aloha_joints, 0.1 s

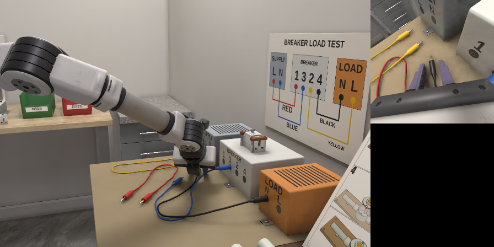R joints 68 98 -129 68 -7 41 -90, 830 -296 16, 55 48 -69, 66 -75 0, 30. Torso joints 633. Camera 213 -1001 401, 61 75 -25, 78 -63 -1
[1.180, 1.714, -2.243, 1.195, -0.115, 0.716, -1.576, 0.28, 0.633]

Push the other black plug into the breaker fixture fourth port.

[1.179, 1.713, -2.244, 1.193, -0.115, 0.718, -1.575, 0.00, 0.633]
